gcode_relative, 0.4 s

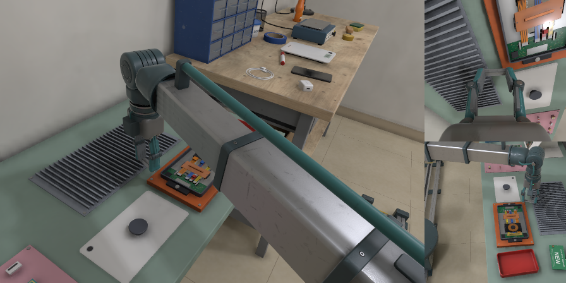R 775 -277 52, 0 0 -100, -97 24 0, 43. Camera 403 129 509, 37 -72 -58, -85 -51 10

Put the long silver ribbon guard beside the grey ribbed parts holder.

G91 G1 X47.9 Y17.4 Z-20.4 A0.2 B-0.2 C-7.3 S33.6
